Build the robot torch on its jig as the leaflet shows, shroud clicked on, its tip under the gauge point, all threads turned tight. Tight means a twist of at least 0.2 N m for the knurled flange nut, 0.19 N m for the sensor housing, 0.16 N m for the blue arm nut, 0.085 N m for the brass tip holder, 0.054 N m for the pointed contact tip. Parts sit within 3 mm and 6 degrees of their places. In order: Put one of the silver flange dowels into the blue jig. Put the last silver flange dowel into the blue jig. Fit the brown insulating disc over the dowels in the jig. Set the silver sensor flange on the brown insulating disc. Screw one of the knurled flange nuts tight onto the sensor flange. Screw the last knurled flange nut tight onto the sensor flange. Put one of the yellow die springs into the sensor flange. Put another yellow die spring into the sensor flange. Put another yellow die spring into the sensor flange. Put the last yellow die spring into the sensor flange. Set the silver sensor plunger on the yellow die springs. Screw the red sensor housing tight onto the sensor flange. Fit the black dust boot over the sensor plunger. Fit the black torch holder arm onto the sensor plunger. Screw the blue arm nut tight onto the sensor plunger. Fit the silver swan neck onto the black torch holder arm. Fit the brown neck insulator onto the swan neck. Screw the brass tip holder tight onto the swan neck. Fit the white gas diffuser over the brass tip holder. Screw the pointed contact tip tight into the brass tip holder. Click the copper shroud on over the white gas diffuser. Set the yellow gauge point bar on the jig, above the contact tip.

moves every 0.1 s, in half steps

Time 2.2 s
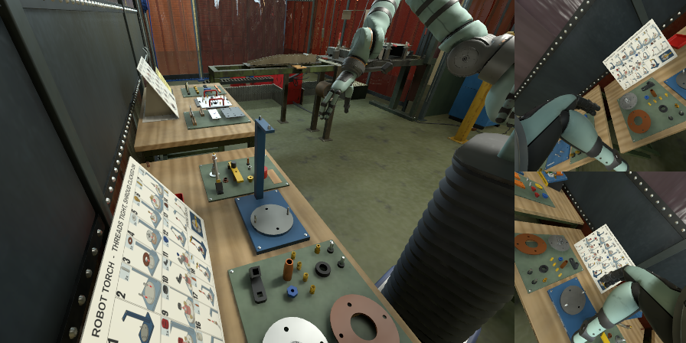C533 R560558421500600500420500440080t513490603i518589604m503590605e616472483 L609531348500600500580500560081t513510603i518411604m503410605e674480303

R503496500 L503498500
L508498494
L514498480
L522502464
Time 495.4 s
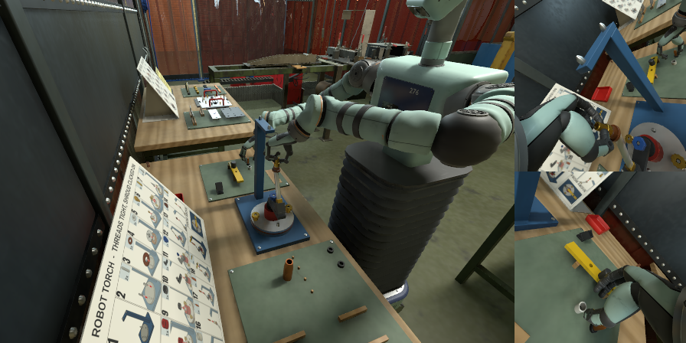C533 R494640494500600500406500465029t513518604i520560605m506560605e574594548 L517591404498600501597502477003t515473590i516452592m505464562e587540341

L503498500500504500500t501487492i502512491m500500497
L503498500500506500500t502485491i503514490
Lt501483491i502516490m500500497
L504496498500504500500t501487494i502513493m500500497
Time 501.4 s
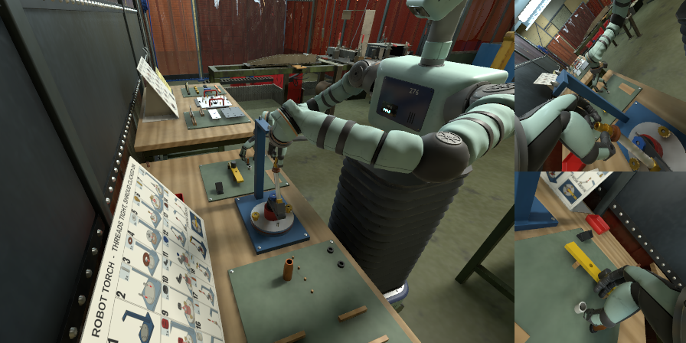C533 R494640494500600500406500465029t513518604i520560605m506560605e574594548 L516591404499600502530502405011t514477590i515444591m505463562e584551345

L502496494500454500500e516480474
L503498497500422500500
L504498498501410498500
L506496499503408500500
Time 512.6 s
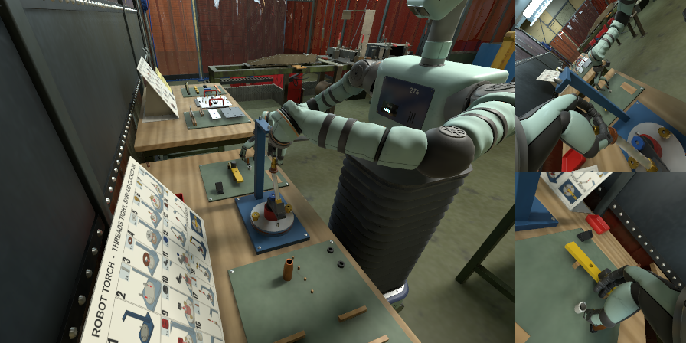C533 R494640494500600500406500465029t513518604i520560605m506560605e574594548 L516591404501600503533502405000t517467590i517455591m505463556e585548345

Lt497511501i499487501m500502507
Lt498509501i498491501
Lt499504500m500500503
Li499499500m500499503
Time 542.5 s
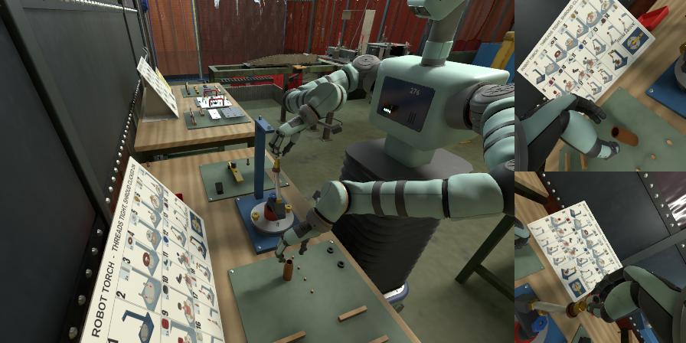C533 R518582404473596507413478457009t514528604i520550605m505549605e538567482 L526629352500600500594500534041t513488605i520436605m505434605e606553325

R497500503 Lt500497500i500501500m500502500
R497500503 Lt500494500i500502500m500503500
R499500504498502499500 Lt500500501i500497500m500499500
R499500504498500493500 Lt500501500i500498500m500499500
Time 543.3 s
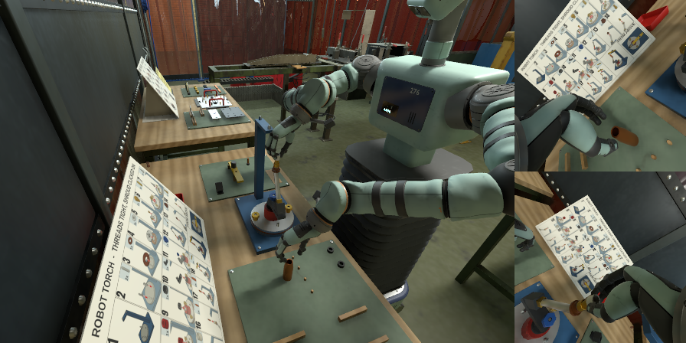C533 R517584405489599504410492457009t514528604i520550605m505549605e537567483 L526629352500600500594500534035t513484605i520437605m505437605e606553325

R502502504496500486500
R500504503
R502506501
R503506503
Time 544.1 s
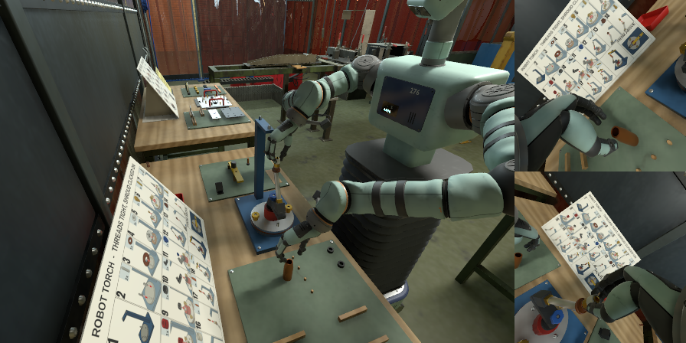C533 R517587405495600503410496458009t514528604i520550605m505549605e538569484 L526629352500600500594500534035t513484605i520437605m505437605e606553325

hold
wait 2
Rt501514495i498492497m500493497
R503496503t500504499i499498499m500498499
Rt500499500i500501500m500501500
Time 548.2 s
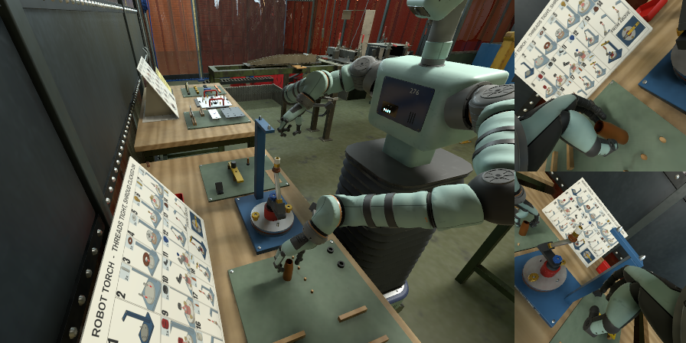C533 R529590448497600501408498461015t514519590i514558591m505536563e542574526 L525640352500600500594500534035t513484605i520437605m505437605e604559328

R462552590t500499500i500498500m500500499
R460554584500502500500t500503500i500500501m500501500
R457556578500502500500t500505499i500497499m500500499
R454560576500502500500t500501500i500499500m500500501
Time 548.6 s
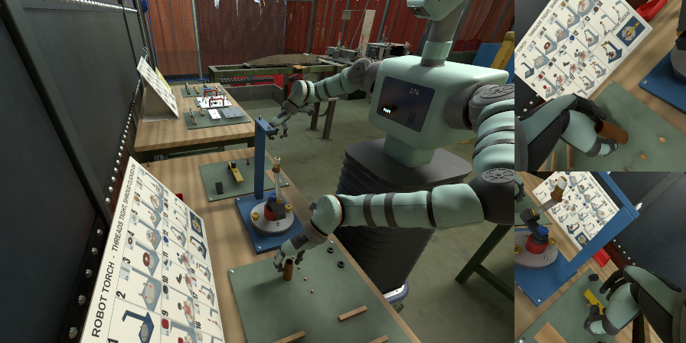C533 R520602467498600501407499462013t514521590i514556591m505537562e558581545 L525640352500600500594500534035t513484605i520437605m505437605e604559328

R450564573500502500500t500501500i500498500
R449564569500502500500t501505499i501495498m500500499
R449564569500502500500t500501500i500499500m500501500
R449564569500502500500i499502501m500500501
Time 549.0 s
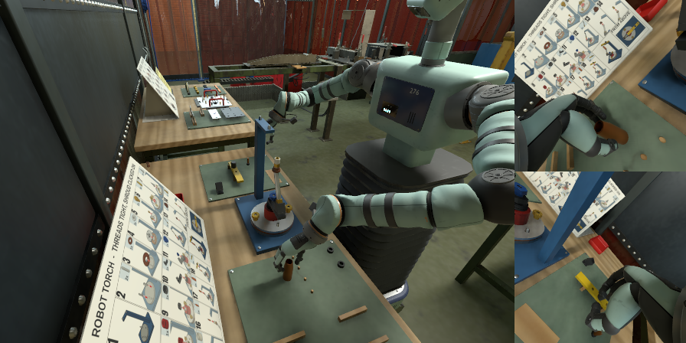C533 R508617483499600501407500463007t514525589i515552590m505537561e569583554 L525640352500600500594500534035t513484605i520437605m505437605e604559328

R450564568500504500500t500498501i499504501m500500501
R450564568
R451560563i500501500
R456554557499502502500
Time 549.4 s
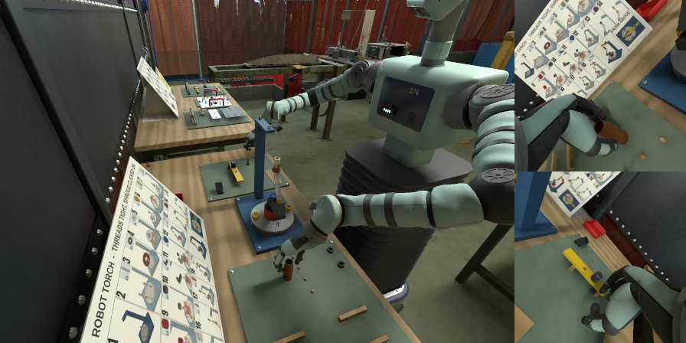C533 R496632498500600501406500465011t514523590i514556591m505537563e573584556 L525640352500600500594500534035t513484605i520437605m505437605e604559328

R466544545
R476530532500502500500
R486516517
R496504505
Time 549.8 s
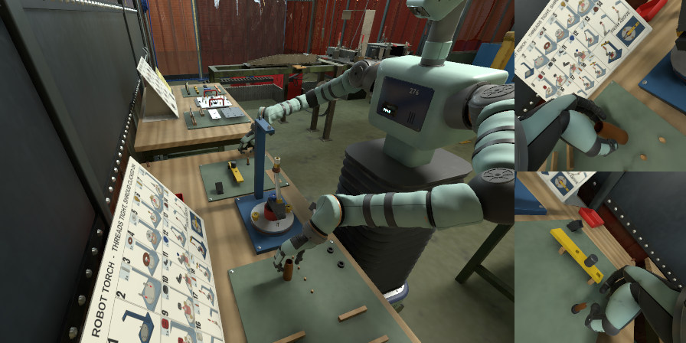C533 R490639506500600500406500466011t514523590i514556591m505537563e573586555 L525640352500600500594500534035t513484605i520437605m505437605e604559328

hold
hold
hold
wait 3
R503496497 L501498498
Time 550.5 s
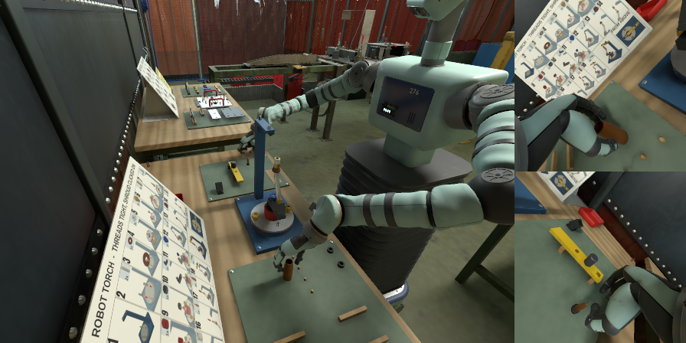C533 R490640506500600500406500466011t514523590i514556591m505537563e573586555 L525640352500600500594500534035t513484605i520437605m505437605e604559328

hold
R503496497
hold
hold
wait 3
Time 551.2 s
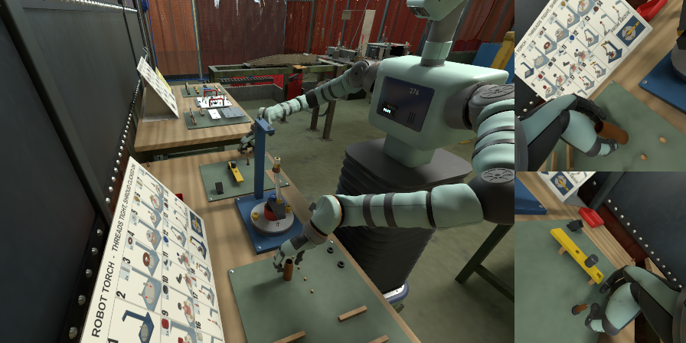C533 R490640505500600500406500466011t514523590i514556591m505537563e572586555 L525640352500600500594500534035t513484605i520437605m505437605e604559328

R503508500
R503520500
R503530500
R503536500
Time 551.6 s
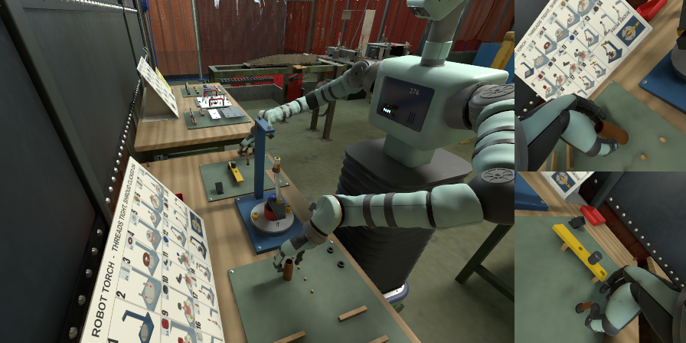C533 R490643505500600500406500466011t514523590i514556592m505537563e573588553 L525640352500600500594500534035t513484605i520437605m505437605e604559328

R502532501
R503524500
R503512500
R503502500500500500500
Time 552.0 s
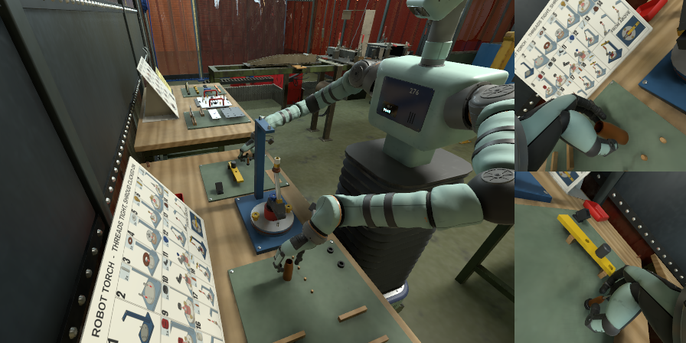C533 R490650506500600500406500466011t514523590i514556592m505537563e573591551 L525640352500600500594500534035t513484605i520437605m505437605e604559328

hold
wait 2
Rt500505500i500495500
hold
Ri500495500
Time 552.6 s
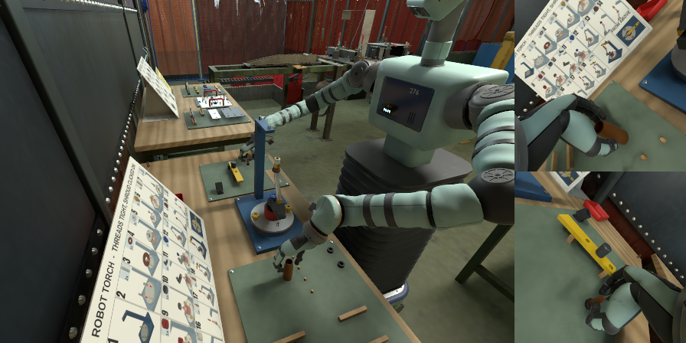C533 R490650505500600500406500466006t514526590i515553592m505537562e573591551 L525640352500600500594500534035t513484605i520437605m505437605e604559328

Ri500495500
Ri500495500
Rt500501500i500495500
Rt500502500i500495500
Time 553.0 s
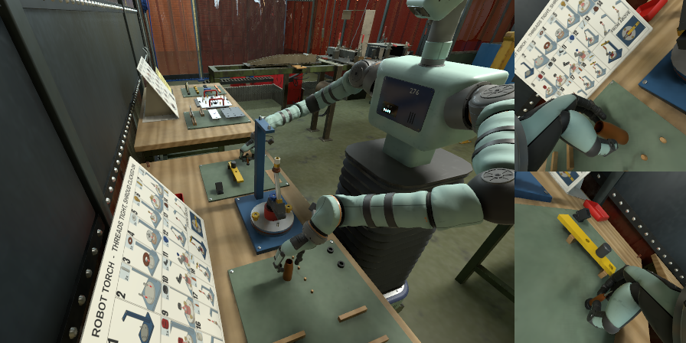C533 R490650505500600500406500466002t514528591i515548592m505537562e573591551 L525640352500600500594500534035t513484605i520437605m505437605e604559328

Rt500500499i500498499
Rt501505497i501495496m500500498
Rt502509495i502492494m500500497
R503494500t502510495i502491495
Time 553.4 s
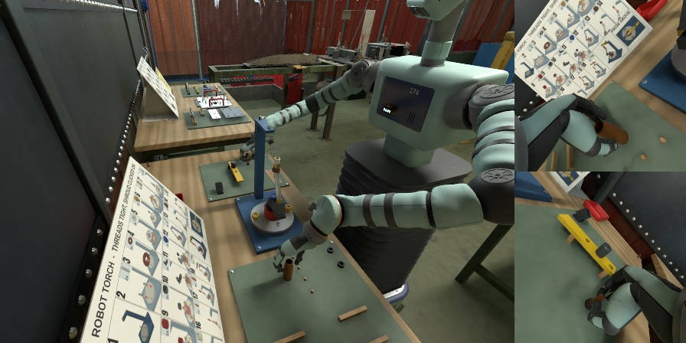C533 R490650506500600500406500466001t514528590i516546591m505537561e573591551 L525640352500600500594500534035t513484605i520437605m505437605e604559328

R503488500t501511495i502491495m500500497
R501482498i501490495
R501478498m500500497
R505466497
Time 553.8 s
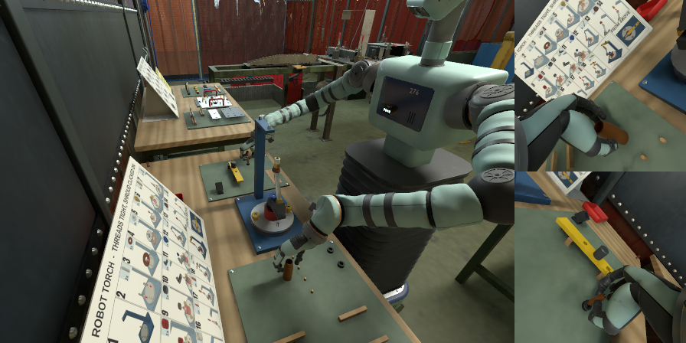C533 R490648505500600500406500466000t514529590i518546591m505537558e573589552 L525640352500600500594500534035t513484605i520437605m505437605e604559328

R510452488e501490508
R523440469t503511495m500500498e501492506
R536432450500498500500
R545430436
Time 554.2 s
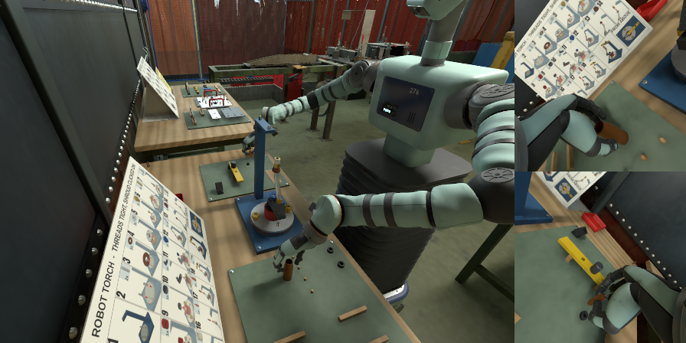C533 R495636499500600500406500465000t514529590i517546592m505537555e574587554 L525640352500600500594500534035t513484605i520437605m505437605e604559328

R547428430500498500500m500500498
R548428428
R548428428500498500500
R550428430 L503496500
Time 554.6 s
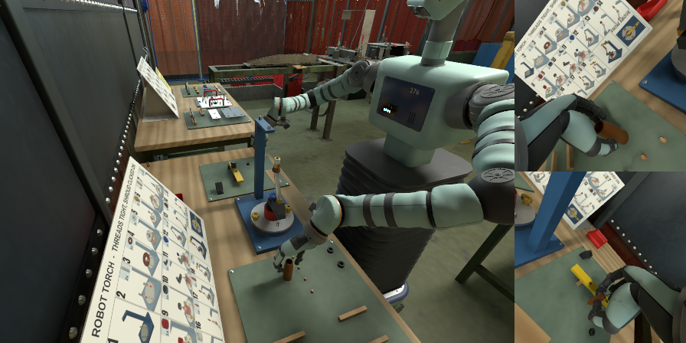C533 R505620484499600500407499464000t514529590i517546592m505537554e570586552 L525640352500600500594500534035t513484605i520437605m505437605e604559328

R551426428500496497500m500501499
R550428427
R547428427500498500500
R546430424500498500500
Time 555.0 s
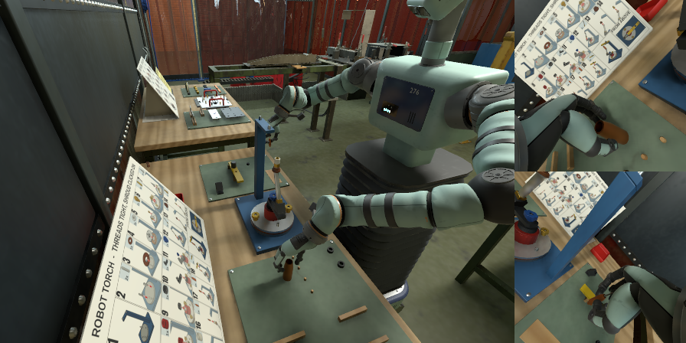C533 R514607470499600500407500463000t514529590i517546592m505538553e559583545 L525640352500600500594500534035t513484605i520437605m505437605e604559328

R546432422
R542436418501496498500
R540442414
R537444411500498500500e439458404
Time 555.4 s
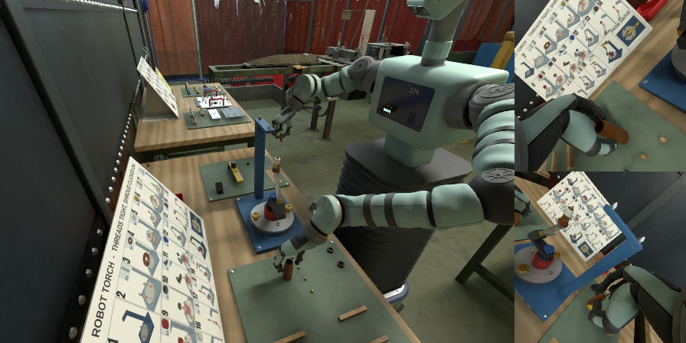C533 R523593452499600501408500461000t514529590i517546592m505538553e544575528 L525640352500600500594500534035t513484605i520437605m505437605e604559328

R535444410t503511494e447452400
R529448408500498500500e457446398
R518452406500496500500e472454399
R496462404e487476402
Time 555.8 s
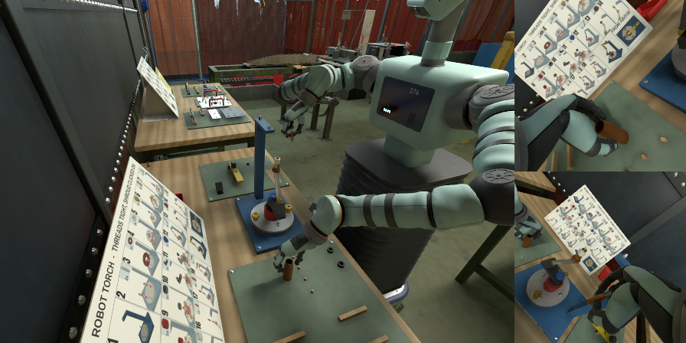C533 R530581429499600502408500460000t515529590i517546592m505538553e534564505 L525640352500600500594500534035t513484605i520437605m505437605e604559328

R471476406497498500500
R454486414497496500500
R449494427
R455504448
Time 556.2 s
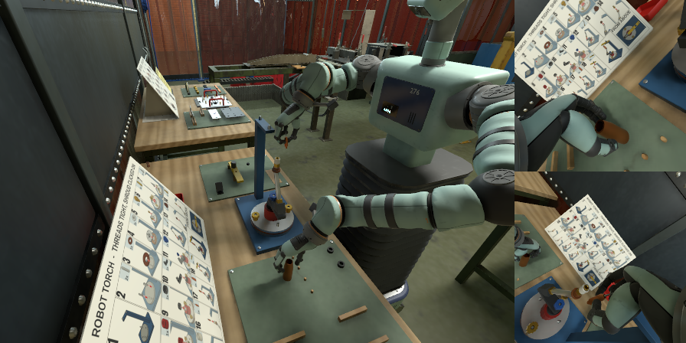C533 R522578411500600502409500458000t515529590i517546592m505538553e536563486 L525640352500600500594500534035t513484605i520437605m505437605e604559328

R472516472
R488516490
R496508502
R499500504
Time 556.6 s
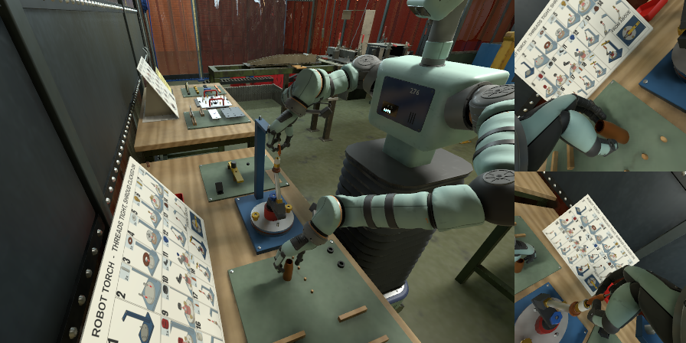C533 R517581404499600501409500458001t515529590i517546592m505538553e537565483 L525640352500600500594500534035t513484605i520437605m505437605e604559328

R500498503t503511494
hold
hold
hold
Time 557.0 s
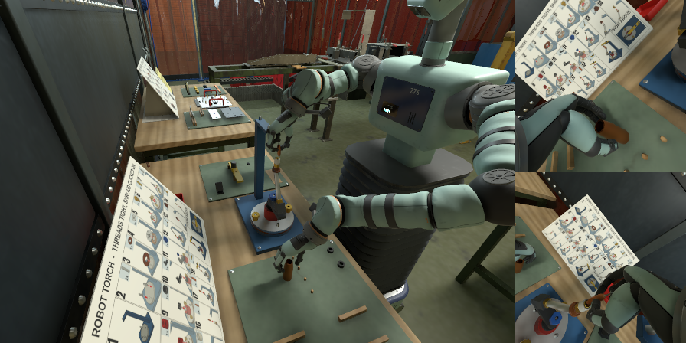C533 R517581404499600501409499458001t516529590i517546592m505538553e537565483 L525640352500600500594500534035t513484605i520437605m505437605e604559328

hold
hold
R502498507
hold
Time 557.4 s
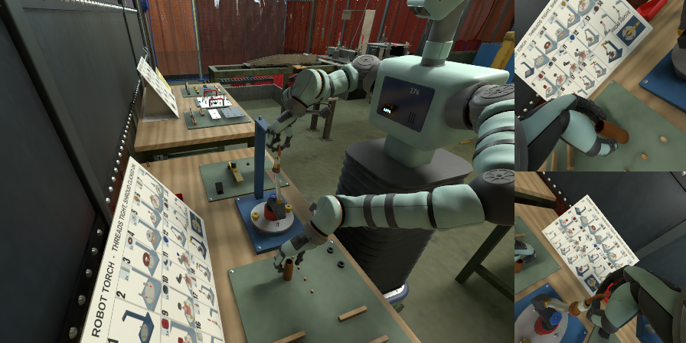C533 R517581405499600501409499458001t517529590i517546592m505538553e537566484 L525640352500600500594500534035t513484605i520437605m505437605e604559328

hold
R502496504
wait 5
R502498501502500501500
R499500502504500501500
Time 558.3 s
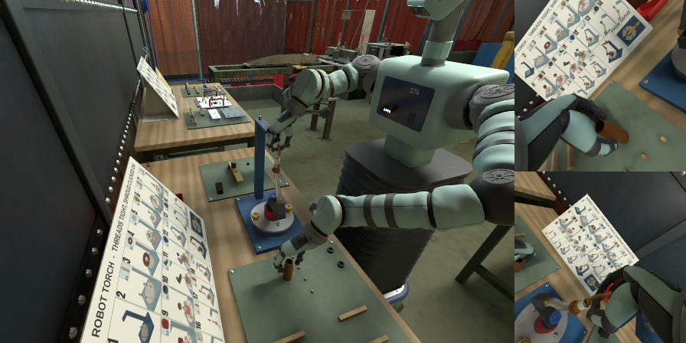C533 R517581405498600502409499458001t517529590i517546592m505538553e537565484 L525640352500600500594500534035t513484605i520437605m505437605e604559328

R497504500504500501500
R500506500
R502506501
R502506504
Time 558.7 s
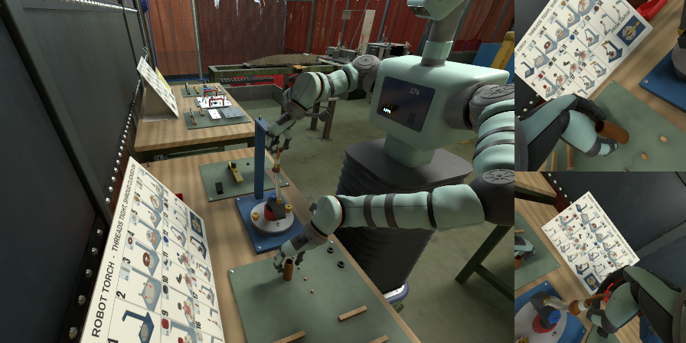C533 R516583405498600504409500458001t517529590i517546592m505538553e537566483 L525640352500600500594500534035t513484605i520437605m505437605e604559328

R502506504
R502496501t501510495i500490493
hold
hold
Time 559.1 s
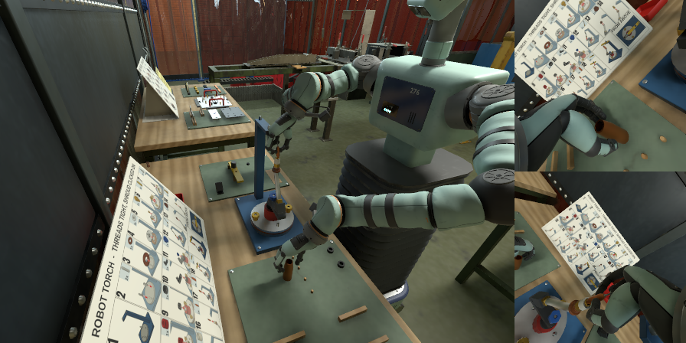C533 R516583405498600504409500458001t517529590i518546592m505538553e537566483 L525640352500600500594500534035t513484605i520437605m505437605e604559328

hold
hold
hold
R502494504
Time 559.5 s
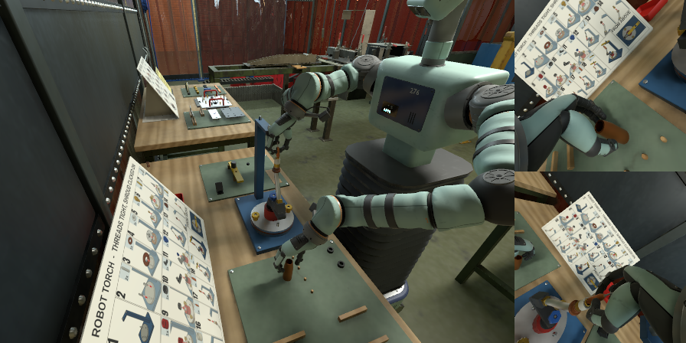C533 R516583405498600504409500458001t517529590i518546592m505538553e537566483 L525640352500600500594500534035t513484605i520437605m505437605e604559328

R502490504
R502490501
R502490501
hold
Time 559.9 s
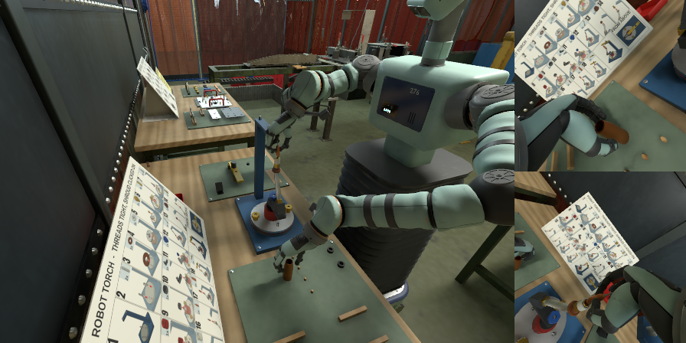C533 R516581405498600504409500458001t517529590i518546592m505538553e537565483 L525640352500600500594500534035t513484605i520437605m505437605e604559328

hold
hold
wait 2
L502480501
R503496503 L502460504
